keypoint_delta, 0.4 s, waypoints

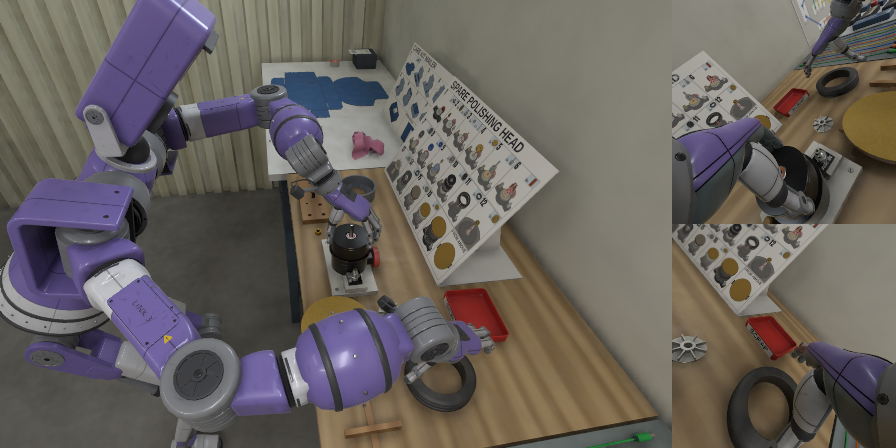R 216 644 373, 0 100 0, 87 0 50, 96, tips 15 -34 108, 21 128 109, 4 129 110, -13 129 106. L 51 601 655, 0 100 -1, -97 1 23, 76, tips 26 -3 126, 20 -92 126, 3 -95 126, -13 -93 122. Base. Camera 703, 2 65 76, 100 -3 0

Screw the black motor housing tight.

R502534500501499504494500498t500500499i500501500m500500500r500500500 L504501505493500503505500496t505503500i496495500m499498500r500497500 B500500500
